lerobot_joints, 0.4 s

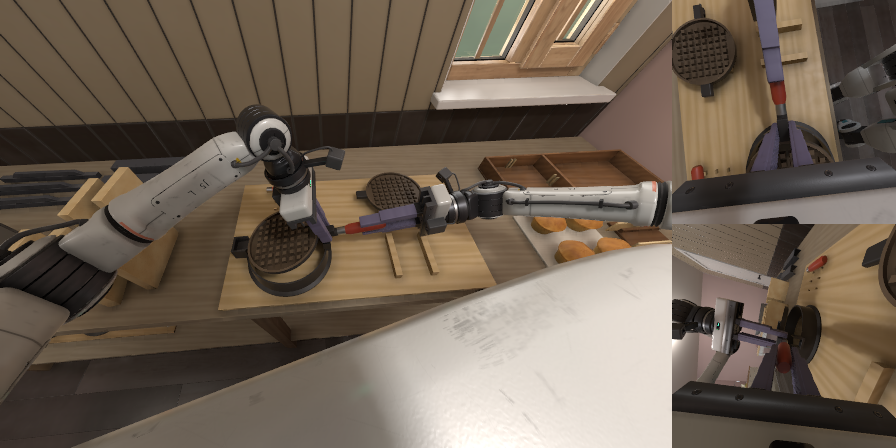R joints 56 79 -93 106 -2 44 -39, 394 -182 126, 24 94 -23, 2 -24 -97, 24. L joints 67 6 -69 87 -105 91 -29, 416 -93 110, -9 -27 -96, -97 25 1, 18. Torso joints 375. Base. Head -19 54. Camera 140 -24 534, 56 -19 -81, -32 -95 0
{"right_j1.pos": 55.9, "right_j2.pos": 79.3, "right_j3.pos": -93.5, "right_j4.pos": 106.0, "right_j5.pos": -1.8, "right_j6.pos": 44.2, "right_j7.pos": -39.3, "right_grip.pos": 19, "left_j1.pos": 67.4, "left_j2.pos": 5.6, "left_j3.pos": -69.5, "left_j4.pos": 86.9, "left_j5.pos": -105.2, "left_j6.pos": 91.4, "left_j7.pos": -29.4, "left_grip.pos": 14, "t1.pos": 374.7, "forward.pos": 0.0, "left.pos": 0.0, "turn_left.pos": 0.0, "pan.pos": -18.9, "tilt.pos": 54.0}

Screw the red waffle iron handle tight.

{"right_j1.pos": 55.6, "right_j2.pos": 79.6, "right_j3.pos": -93.5, "right_j4.pos": 106.5, "right_j5.pos": -1.4, "right_j6.pos": 43.7, "right_j7.pos": -39.3, "right_grip.pos": 28, "left_j1.pos": 67.3, "left_j2.pos": 6.0, "left_j3.pos": -69.3, "left_j4.pos": 87.8, "left_j5.pos": -105.6, "left_j6.pos": 91.1, "left_j7.pos": -28.7, "left_grip.pos": 0, "t1.pos": 374.9, "forward.pos": 0.0, "left.pos": 0.0, "turn_left.pos": 0.0, "pan.pos": -18.9, "tilt.pos": 54.0}
